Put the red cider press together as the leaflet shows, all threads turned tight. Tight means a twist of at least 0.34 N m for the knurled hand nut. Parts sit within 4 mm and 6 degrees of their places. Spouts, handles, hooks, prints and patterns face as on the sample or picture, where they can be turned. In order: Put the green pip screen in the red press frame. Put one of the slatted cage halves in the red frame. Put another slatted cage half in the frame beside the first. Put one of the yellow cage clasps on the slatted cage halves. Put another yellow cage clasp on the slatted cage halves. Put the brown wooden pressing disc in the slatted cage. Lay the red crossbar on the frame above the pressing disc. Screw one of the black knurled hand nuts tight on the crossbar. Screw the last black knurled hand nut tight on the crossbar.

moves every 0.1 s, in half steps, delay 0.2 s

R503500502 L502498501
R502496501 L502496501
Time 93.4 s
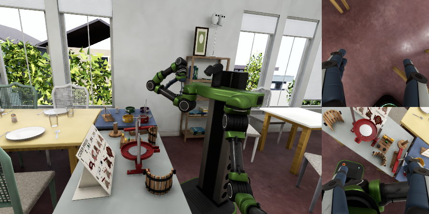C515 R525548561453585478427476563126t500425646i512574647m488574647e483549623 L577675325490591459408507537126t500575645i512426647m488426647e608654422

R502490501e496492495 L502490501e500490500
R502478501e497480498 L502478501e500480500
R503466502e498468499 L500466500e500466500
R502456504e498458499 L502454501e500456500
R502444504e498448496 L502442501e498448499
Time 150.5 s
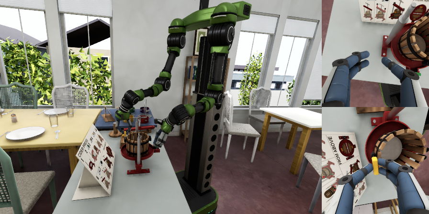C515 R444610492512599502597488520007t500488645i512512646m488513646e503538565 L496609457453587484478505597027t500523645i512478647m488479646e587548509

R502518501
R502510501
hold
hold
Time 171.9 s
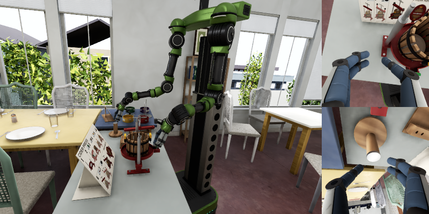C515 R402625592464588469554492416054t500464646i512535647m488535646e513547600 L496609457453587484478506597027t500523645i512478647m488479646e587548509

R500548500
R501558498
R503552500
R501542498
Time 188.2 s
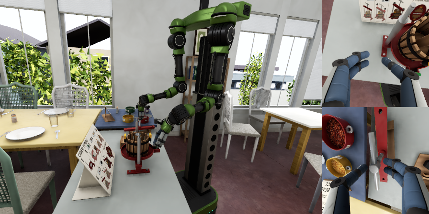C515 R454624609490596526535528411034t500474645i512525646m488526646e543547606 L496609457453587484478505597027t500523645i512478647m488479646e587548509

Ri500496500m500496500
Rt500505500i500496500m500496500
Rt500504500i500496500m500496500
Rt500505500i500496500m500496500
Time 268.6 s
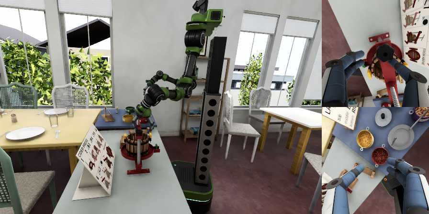C515 R465577660465594503561520577051t500465645i512534647m488534647e580548669 L478594469501600499401501515057t500541645i512466646m488466647e542544538

L531500453t500495500
L514500440t500493500
R501498496 L491500430t500493500
L467500434
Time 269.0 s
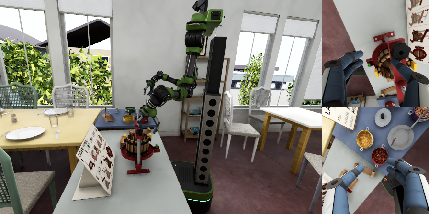C515 R465577661465594503561520577051t500465645i512534647m488534647e580548669 L485594468501600501402501518062t500544645i512465646m488464647e544545538

L452502458t500505501
L444502484t500508501
L442500513t500509501
L449496536t500509501
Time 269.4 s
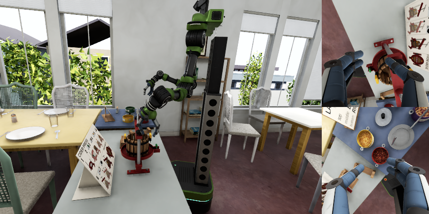C515 R465577659465594503561520577051t500465645i512534647m488534647e579548669 L482594456501600500401501516050t500532645i512465646m488464647e540541530

L467496553t500507500
L489498563
L514500557t500501500
L533500549t500496500
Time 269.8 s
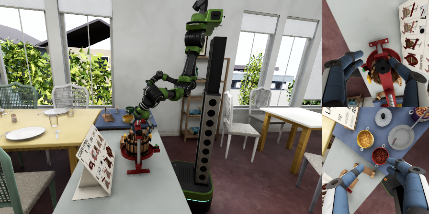C515 R464577660465594503561520577051t500465645i512534647m488534647e579548669 L474594461502600500401502515059t500541646i512465646m488464647e538541531

L548500530t500495500
L554500512
L553498488t500495500
L547498468
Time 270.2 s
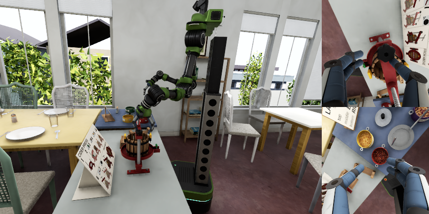C515 R465577660465594503561520577051t500465645i512534647m488534647e579548669 L478594469502600500401502515059t500541646i512465646m488464647e542544538

L532498452t500494500
L514498440t500495499
L489498436
L470500447t500502500
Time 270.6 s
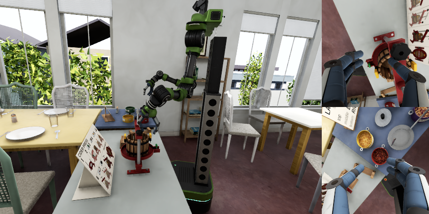C515 R465577661465594503561521577051t500465645i512534647m488534647e579548669 L486594466502600500401502517052t500534646i512465646m488464647e544544537

L456500466t500505501
L447500487t500507501
L444500510t500509501
L449498534t500511501
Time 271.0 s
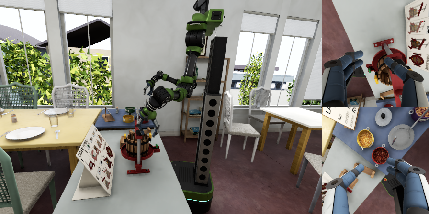C515 R465577659465594503561520577051t500465645i512534647m488534647e579548669 L483594458501600500401501516048t500530644i512465646m488464647e541542531

L465498551t500510501
L487500566t500507501
L512500563
L532498550t500498500
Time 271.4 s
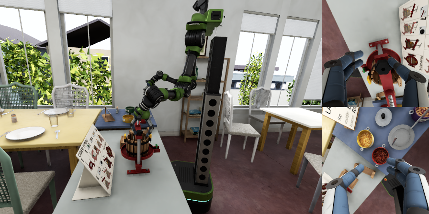C515 R465577660465594503561520577051t500465645i512534647m488534647e579548669 L474595461502600500401502515059t500540646i512465646m488464647e539542533

L548498530t500496500
L555500510
L553500488t500497500
L547500468t500495499
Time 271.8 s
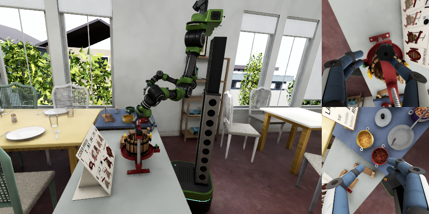C515 R465577660465594503561520577051t500465645i512534647m488534647e579548669 L479594469501600499401501515059t500541646i512465646m488464647e543545539

L531498453
L514498440t500494499
L491498437
L473500444t500503501
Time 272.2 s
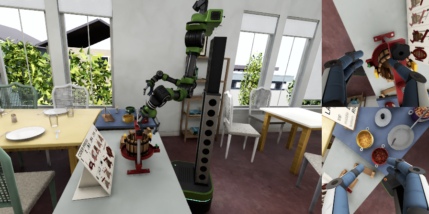C515 R465577661465594503561520577051t500465645i512534647m488534647e579548669 L485595467502600500401502517054t500536645i512465646m488464647e545545538

L455502463t500507501
L445502483t500509502
L443500509t500510502
L447500532t500511501
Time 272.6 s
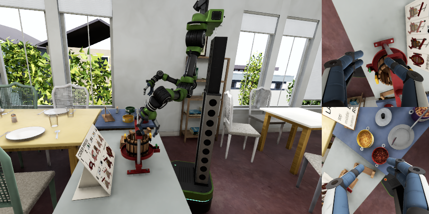C515 R465577660465594503561520577051t500465645i512534647m488534647e579548669 L484594458501600500401501516048t500529644i512465646m488464647e541542531

L465498551t500509501
L485500565t500506500
L511498561
L532498550t500498500
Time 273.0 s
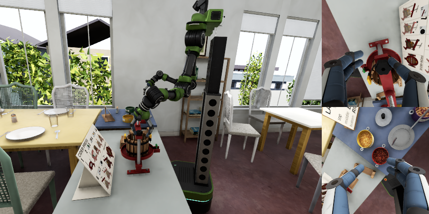C515 R465577660465594503561520577051t500465645i512534647m488534647e579548669 L474595461502600500401502515059t500541646i512465646m488464647e539542533

L547498531t500496500
L555500510t500495500
L554500489
L548500474t500495499
